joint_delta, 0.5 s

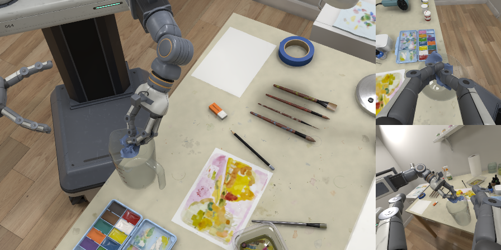R joints 17 84 29 84 -94 15, 529 -64 333, 21 97 -9, 90 -23 -37, 126, tips 0 -75 146, 12 74 147, -12 74 147. L joints 10 85 41 42 -70 15, 596 106 183, 38 -57 -73, -83 -56 1, 0, tips 0 2 146, 12 3 145, -12 -8 148. Torso joints 645. Camera 1234 122 1147, -55 11 -83, 25 97 -4

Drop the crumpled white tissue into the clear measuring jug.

L501480499521524478500t500470479i500520487m500527485
